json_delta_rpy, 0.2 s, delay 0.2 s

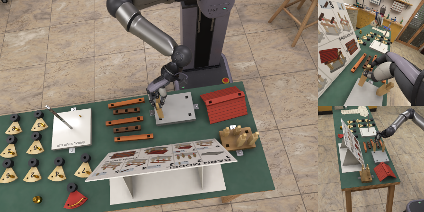R 527 -306 141, 51 -3 -86, -6 -100 0, 1, tips 14 30 104, 13 48 106, 5 38 52, -9 36 47. Base. Camera 930 -272 958, -44 -3 -90, 11 99 -9

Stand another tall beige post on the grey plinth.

{"arm": {"position": {"x": 0.1, "y": 0.0, "z": -4.4}, "rotation": {"roll": -1.1, "pitch": 0.0, "yaw": 0.6}}}
